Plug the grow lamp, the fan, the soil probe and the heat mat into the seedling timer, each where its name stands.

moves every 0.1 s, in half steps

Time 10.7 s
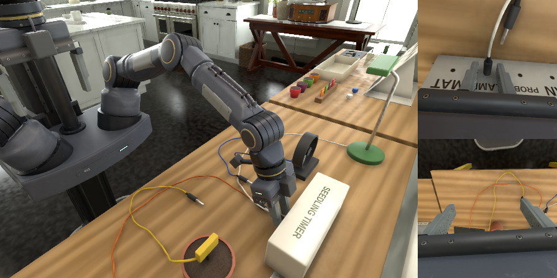C535 R427551351500600500560500580110e349496355 L540626338525594477566500575030e480547411

hold
L493482507
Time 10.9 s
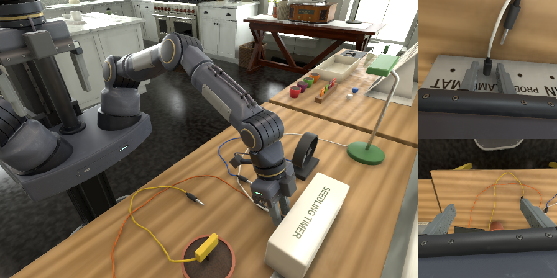C535 R427551351500600500560500580110e349496355 L540626338525594477566500575030e480547411

L485466517
L474456541
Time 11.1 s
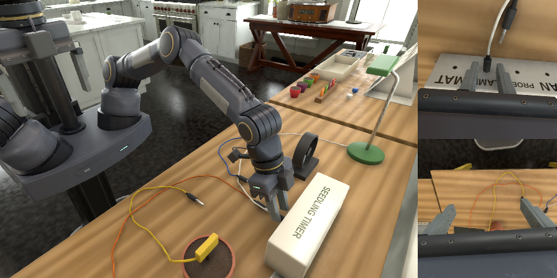C535 R427551351500600500560500580110e349496355 L538622340526594477566500575030e479543413

L465462568
L461474587500498500500e491416570
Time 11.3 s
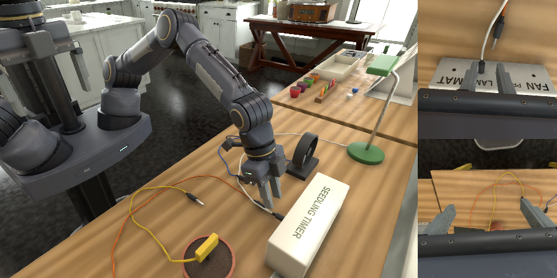C535 R427551351500600500560500580110e349496355 L535619345526594477566500575030e478534419

L458490598
L456506602
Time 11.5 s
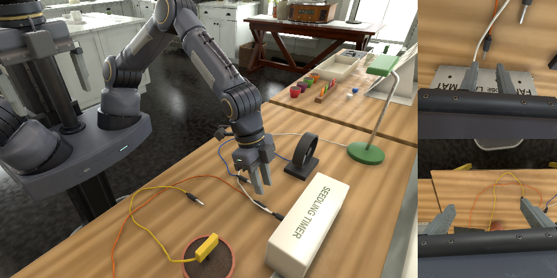C535 R427551351500600500560500580110e349496355 L530618358526594477565500576030e477526426

L457516604
L459522595
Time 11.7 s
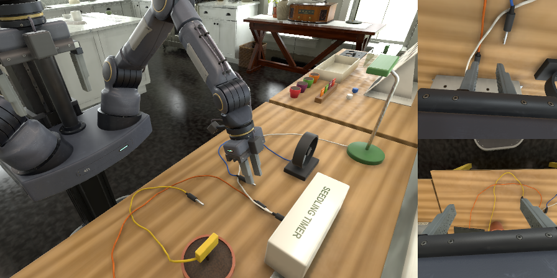C535 R427551351500600500560500580110e349496355 L527619365526594477565500576030e475520433

L465524587
L471522566501498502500
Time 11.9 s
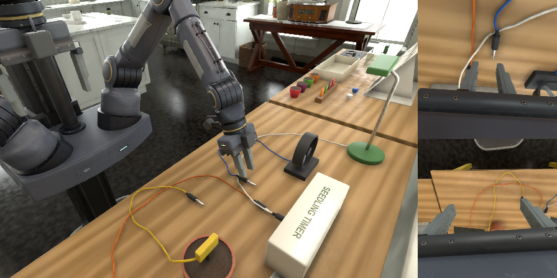C535 R427551351500600500560500580110e349496355 L523622376526594477565500576030e473516438

L480516546
L489508524
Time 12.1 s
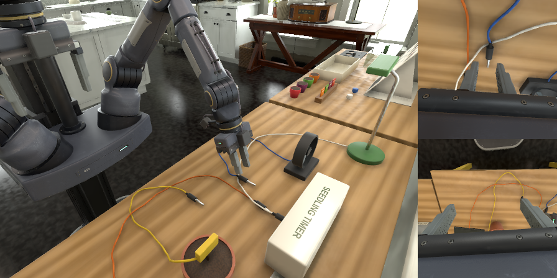C535 R427551351500600500560500580110e349496355 L521623379526594477565500576030e473515440

hold
L498498501
hold
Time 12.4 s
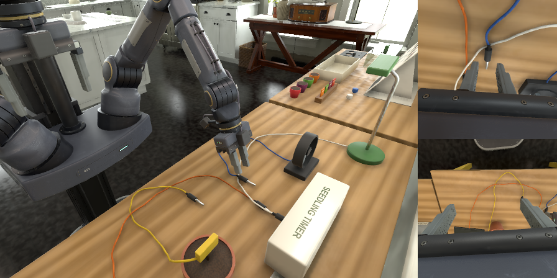C535 R427551351500600500560500580110e349496355 L521624380526594478565500576030e473515440

L501498497500500500493
L512502490
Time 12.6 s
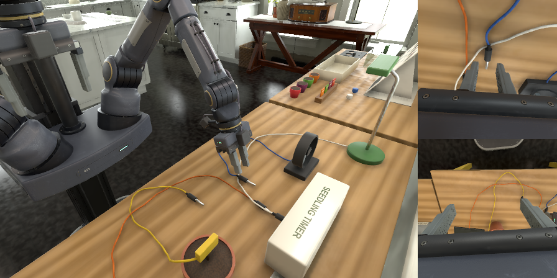C535 R427551351500600500560500580110e349496355 L521624380526594478565500576030e473515440

L525508479500500500491
L524526482
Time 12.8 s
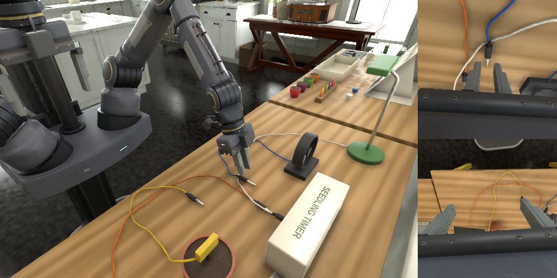C535 R427551351500600500560500580110e349496355 L524625378526594478565500576021e474517439

L514542489
L505546497
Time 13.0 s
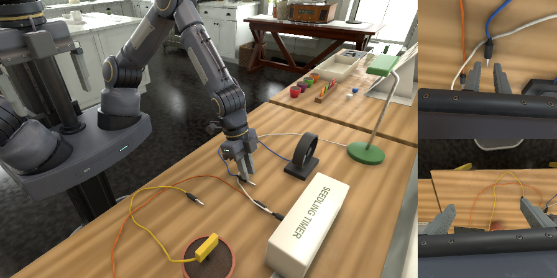C535 R427551351500600500560500580110e349496355 L525628377526594478565500576021e477520436

L500538500
L491522508
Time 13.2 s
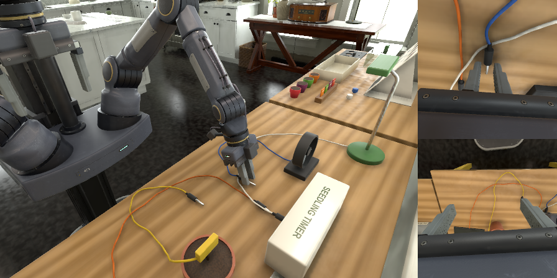C535 R427551351500600500560500580110e349496355 L526632376526594478565500576021e478522434

L483508514
L478500517
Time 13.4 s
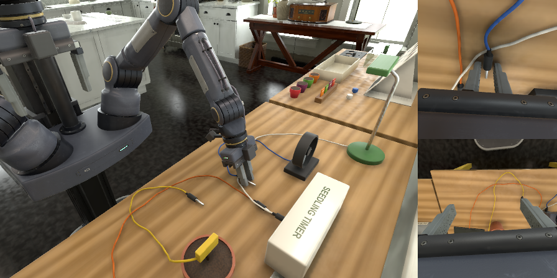C535 R427551351500600500560500580110e349496355 L525634378526594478565500576021e477522434

L478500517
L486500511
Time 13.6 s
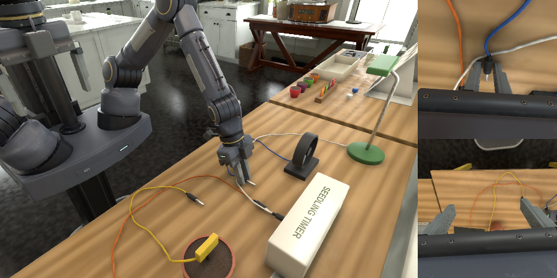C535 R427551351500600500560500580110e349496355 L523634379526594478565500576021e476520435

hold
hold
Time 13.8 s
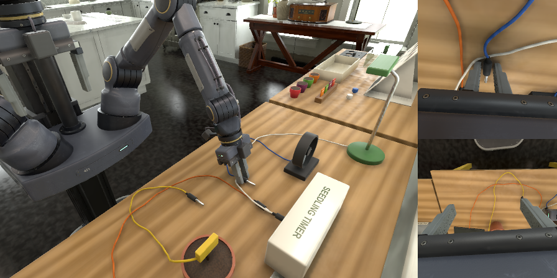C535 R427551351500600500560500580110e349496355 L522634379526594478565500576021e476520435

L497500502500500500479
hold
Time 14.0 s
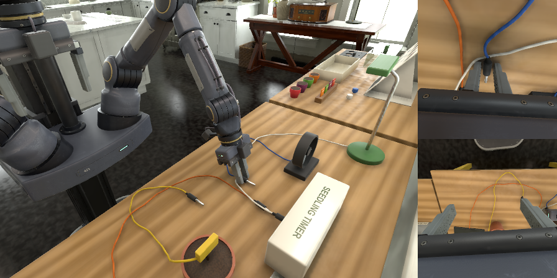C535 R427551351500600500560500580110e349496355 L522634380526594477565500576021e476520435

hold
hold
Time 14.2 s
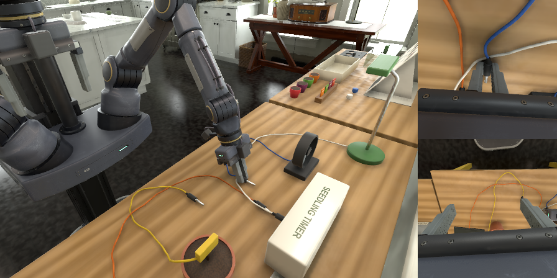C535 R427551351500600500560500580110e349496355 L522634380526594478565500576013e476520435

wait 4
L506482498
L516466495
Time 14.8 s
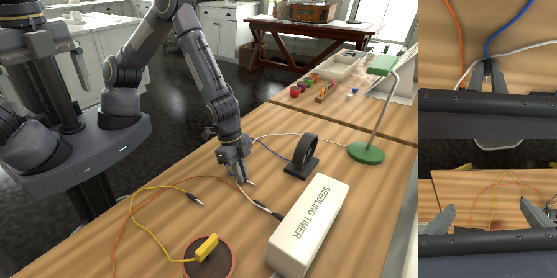C535 R427551351500600500560500580110e349496355 L522633380526594478565500576013e476520435

L542458485
L568466480
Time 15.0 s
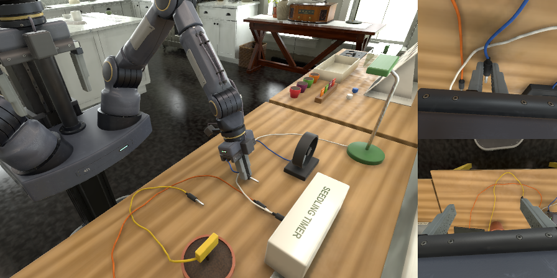C535 R427551351500600500560500580110e349496355 L526629378526594478565500576013e476519437

L590474473
L591484472499502498500
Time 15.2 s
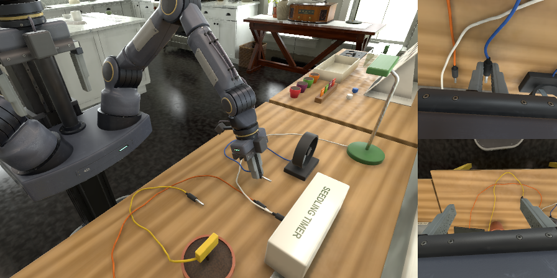C535 R427551351500600500560500580110e349496355 L534627376526594478565500576013e480523437

L580490470
L563494472
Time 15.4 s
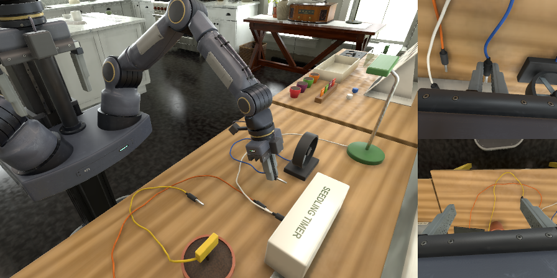C535 R427551351500600500560500580110e349496355 L544626372526594477565500576013e484529436

L545498474
L534500476
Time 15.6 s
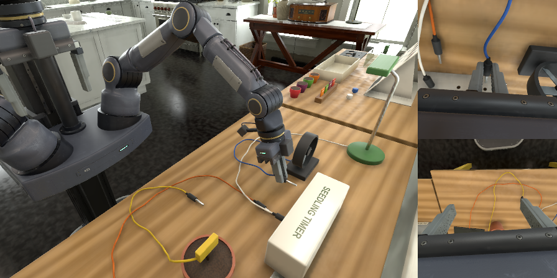C535 R427551351500600500560500580110e349496355 L549625370526594477565500576013e486533434

L516500485
L506498494
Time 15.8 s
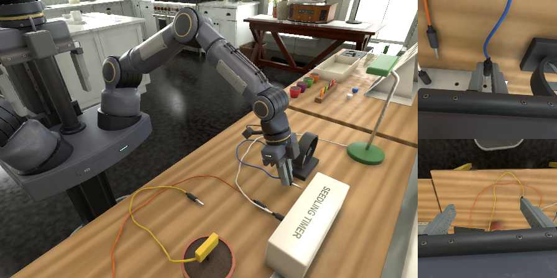C535 R427551351500600500560500580110e349496355 L551626368526594477565500576013e487536432

hold
hold
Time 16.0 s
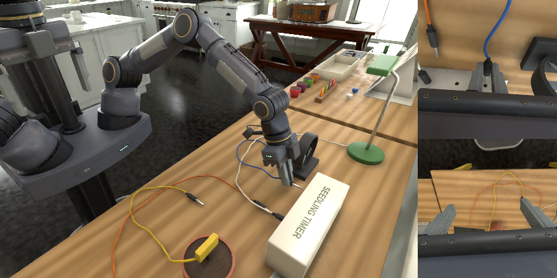C535 R427551351500600500560500580110e349496355 L551626367526594477565500576013e487536432

L505498497
L512498490500502500500
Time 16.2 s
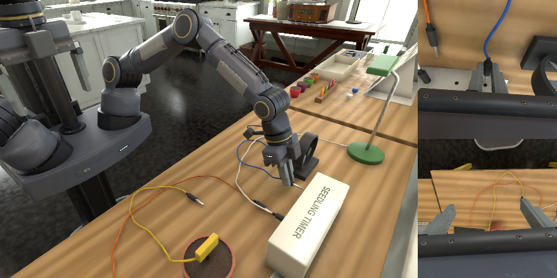C535 R427551351500600500560500580110e349496355 L552626367526594477565500576013e487536432

L515498486
L515498486
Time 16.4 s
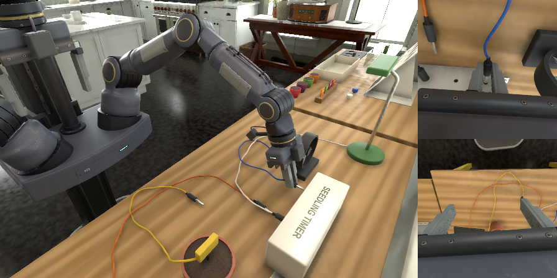C535 R427551351500600500560500580110e349496355 L553626366526594477566500575013e488539431

L518498484
L521498481
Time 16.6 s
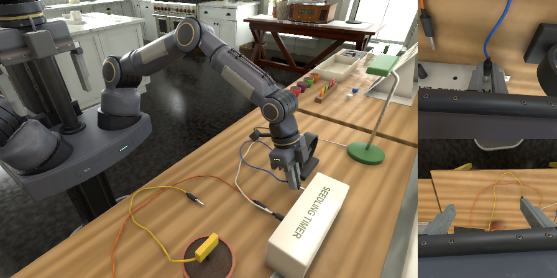C535 R427551351500600500560500580110e349496355 L556626363526594477566500575013e488541429

L523498480
L525498479
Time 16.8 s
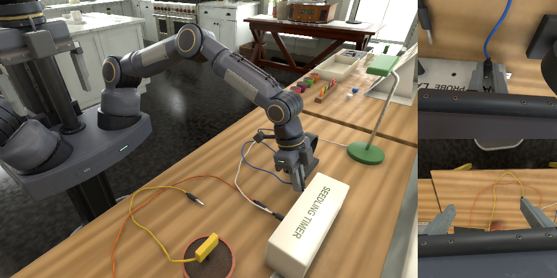C535 R427551351500600500560500580110e349496355 L558626362525594477566500575013e489545427

L525498477
L526498478
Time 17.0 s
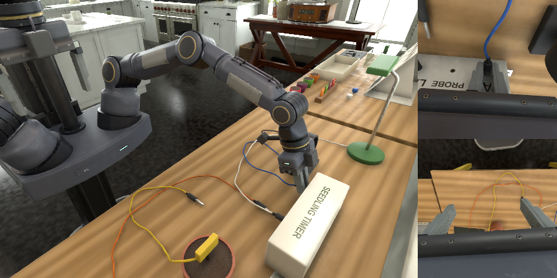C535 R427551351500600500560500580110e349496355 L560626360524595478566500575013e490549425

L516498485
L517496486
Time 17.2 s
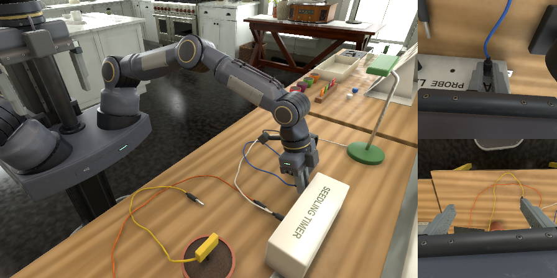C535 R427550351500600500560500580110e349496355 L560626360524595479566501575013e490551423

hold
hold
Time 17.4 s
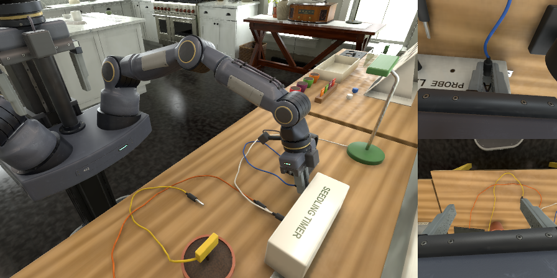C535 R427550351500600500560500580110e349496355 L560626360523595479566501575013e490552423

L507496496496500493500
L498496501
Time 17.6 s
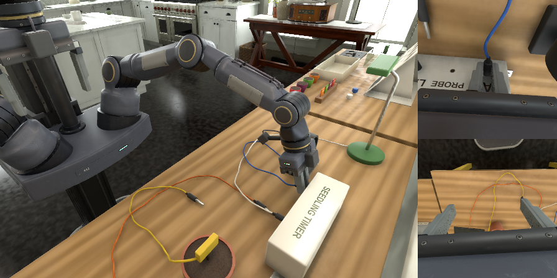C535 R427551351500600500560500580110e349496355 L560626360524595479566500575013e490551424

L497496502
L497496502498500497517
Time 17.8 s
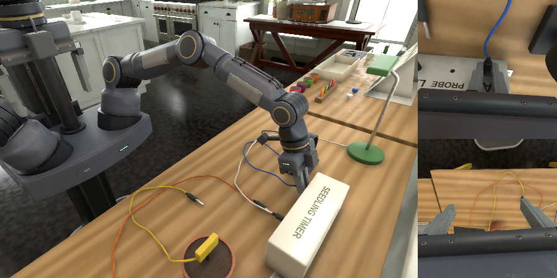C535 R427551351499600500560500580110e349496355 L560626360525594478566500575013e490548425

hold
hold
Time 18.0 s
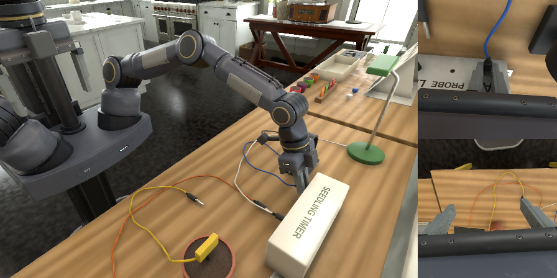C535 R427551351500600500560500580110e349496355 L560626360525594478566500575015e489548425

hold
hold
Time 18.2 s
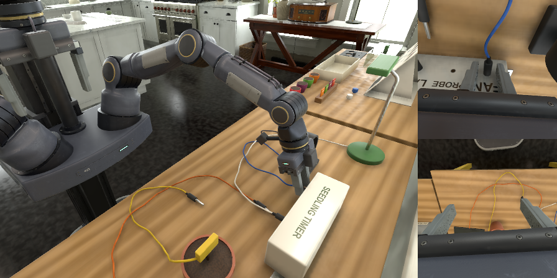C535 R427551351500600500560500580110e349496355 L559626360526594478566500575030e489548425

hold
hold
hold
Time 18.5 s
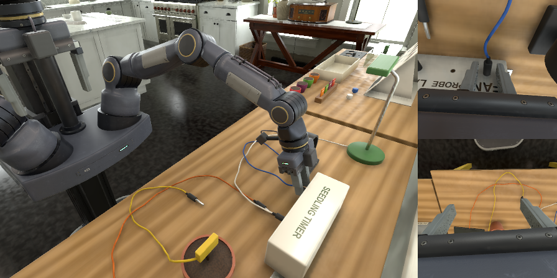C535 R427551351500600500560500580110e349496355 L559626360526594478566500575030e489547425

L492482505
L482466509
